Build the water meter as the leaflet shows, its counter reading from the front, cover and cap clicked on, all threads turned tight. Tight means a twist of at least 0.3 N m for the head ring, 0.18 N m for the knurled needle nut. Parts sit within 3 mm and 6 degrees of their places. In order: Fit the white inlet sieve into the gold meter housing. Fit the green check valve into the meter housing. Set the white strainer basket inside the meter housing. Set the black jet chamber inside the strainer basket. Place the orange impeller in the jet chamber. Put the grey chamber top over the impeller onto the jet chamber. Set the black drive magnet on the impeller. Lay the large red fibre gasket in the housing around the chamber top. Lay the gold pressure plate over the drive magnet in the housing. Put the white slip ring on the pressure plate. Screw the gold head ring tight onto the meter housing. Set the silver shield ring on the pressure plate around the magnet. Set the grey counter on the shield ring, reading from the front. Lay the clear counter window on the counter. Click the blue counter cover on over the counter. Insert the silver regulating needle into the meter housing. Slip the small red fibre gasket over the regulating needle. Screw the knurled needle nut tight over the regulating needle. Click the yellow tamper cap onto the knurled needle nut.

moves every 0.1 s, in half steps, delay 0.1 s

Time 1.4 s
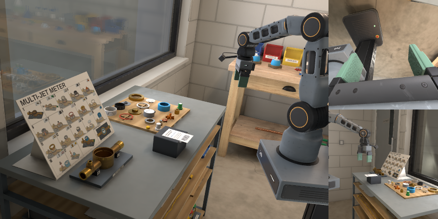C522 R600608603500600500502500600094e640530534

hold
B501500495
B504500482
B509500464
B513499448
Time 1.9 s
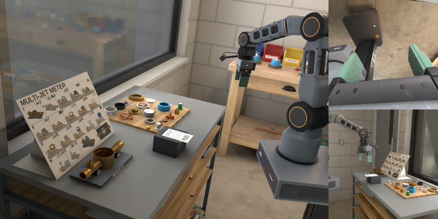C522 R602608606500600500507500600094e639530535

R501500501 B515499437
B516499432
R501500501 B517499432
B516499436
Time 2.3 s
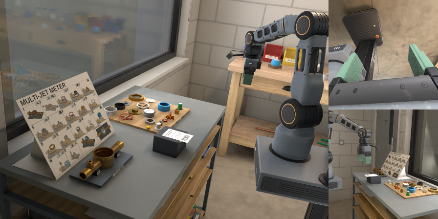C522 R614608618500600500528500596094e635530540

B514499445
B510499459
B506500476
R498500499 B504500492
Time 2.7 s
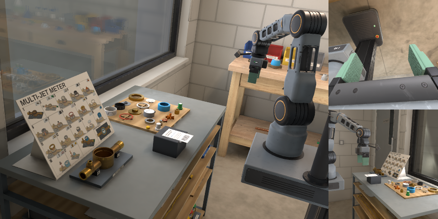C522 R621609623500600500539500592094e633530544

B513500501
B528500503
B543500503
B551500503
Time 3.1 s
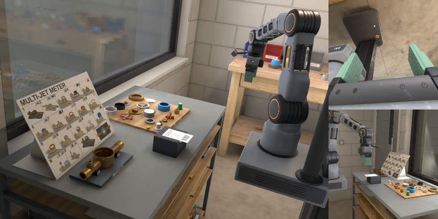C522 R611609627500600500538500592094e623530548

B554500502
B551500502
B542500502
B527500501
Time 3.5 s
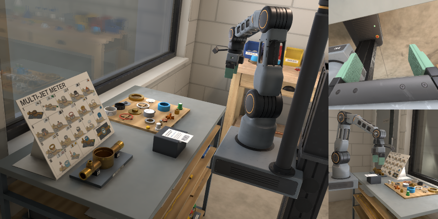C522 R589609636501600500538500593094e604530556

B511500500
R504498498
hold
hold
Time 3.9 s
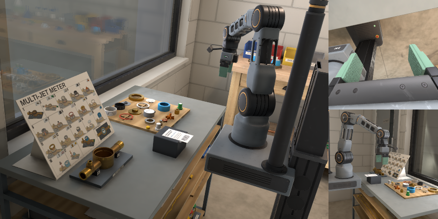C522 R588608636500600500538500593094e601530556

hold
hold
R488508493500500500460
R472518484500502500460
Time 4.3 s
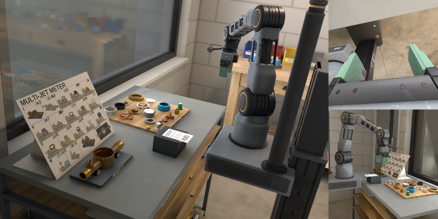C522 R587609635500600500538500593094e601530556

R452534472500502500460
R434546462500502500460
R421554457500504500460
R416556454500504500460
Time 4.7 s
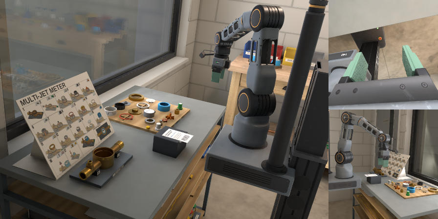C522 R574618628501600500540500592063e599530556

R416556454499504502468
R419554453499504502500
R419556453
R419556453500504500500
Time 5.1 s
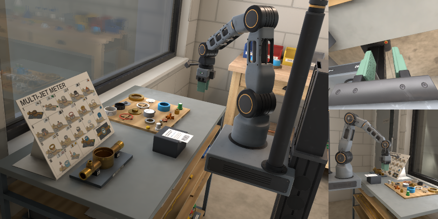C522 R556630618501600500542500591031e593531559

R416556454
R416556454499504502500
R418556455499504502500
R418556455501504503500
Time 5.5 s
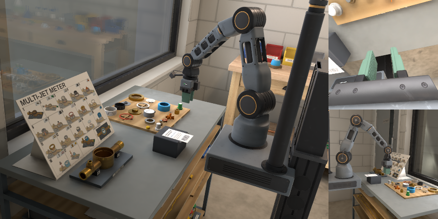C522 R539642608501600500545500590031e583535564

R416554454501504503500
R416554454499504502500
R417554456500504500500
R422552459500504500500
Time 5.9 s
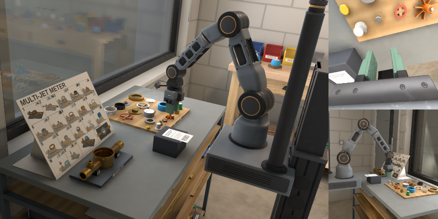C522 R521654599501600500547499588031e569541566

R442538469
R463524481
R482512492
R492504498
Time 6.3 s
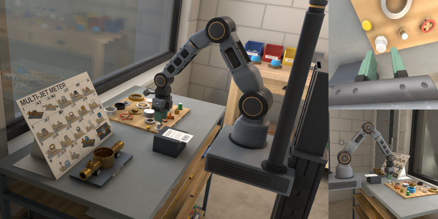C522 R512660594501600500548499588031e561546567

hold
hold
R491512504
R483524509
R484530507
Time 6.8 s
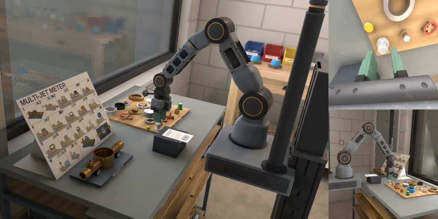C522 R511662594501600500548500588031e559548568

R493528505
R497518501
hold
R500500500
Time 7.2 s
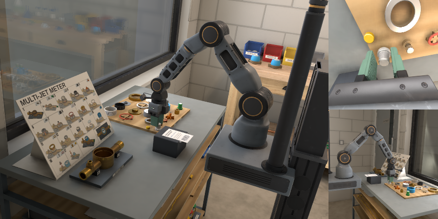C522 R509666595501600500548500588031e556550569

R500500500500500500489
hold
hold
hold
hold
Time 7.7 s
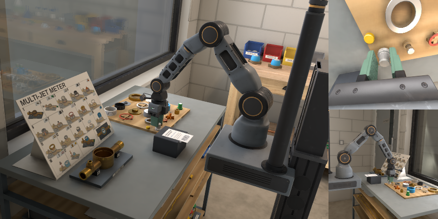C522 R509667595501600500548500588021e556550569

hold
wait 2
R500484500
R496470491499502502500
R485474459495512501500
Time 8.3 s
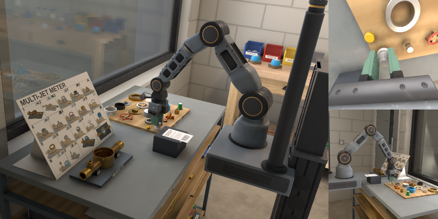C522 R509663594500600500549500587021e558548568

R471488426488522500500
R463498405485526498500
R461500399483528497500
R461502396483530497500
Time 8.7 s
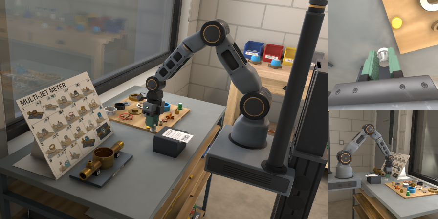C522 R502662576500600490563507577021e555548561

R459504395481530496500
R459504395481530496500
R462504395482530494500
R465502392482528494500
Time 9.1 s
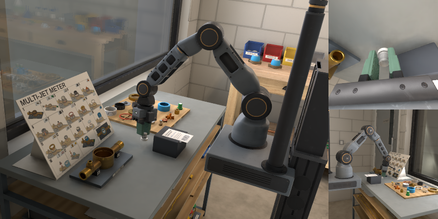C522 R493663554500598478579513560021e550551554

R468504391481528493500
R472502392482530492500
R478504390482530492500
R483502389482528492500
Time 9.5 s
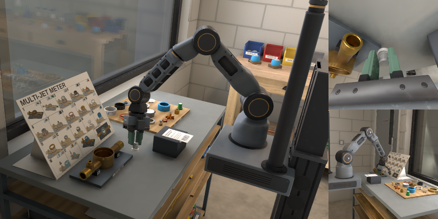C522 R487663531499594466590515540021e546554545

R488502389481528489500
R490502390482528487500
R492504389482526487500
R495504389482526487500
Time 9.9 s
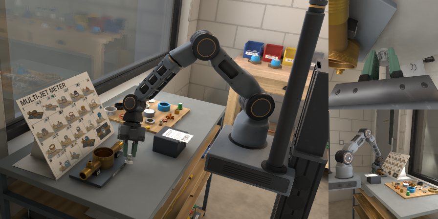C522 R485664507499589455598510519021e543557536

R495502389482526487500
R495502393482526487500
R496504403485522487500
R498518436490514490500
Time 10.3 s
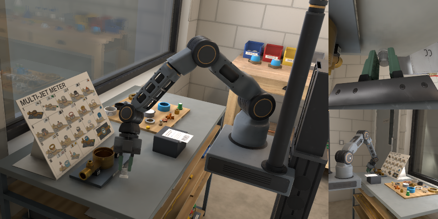C522 R484665485499583445600502501021e542561527

R498532471498508496500
R500530500512504500500
R499518513525500501500
R501510519533500498500
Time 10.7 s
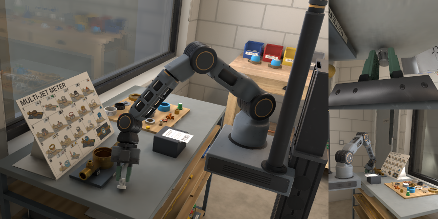C522 R484670483499589454600500498022e541564524

R501512522536500498500
R501518522538500499500
R502522517535500499500
R502520513528500500500
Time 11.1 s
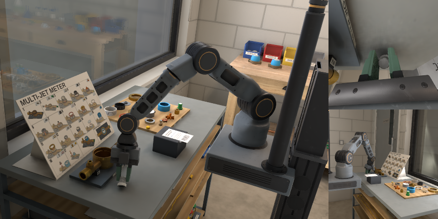C522 R484672487499597475600500497021e542565520

R499514509519500499516
hold
hold
hold
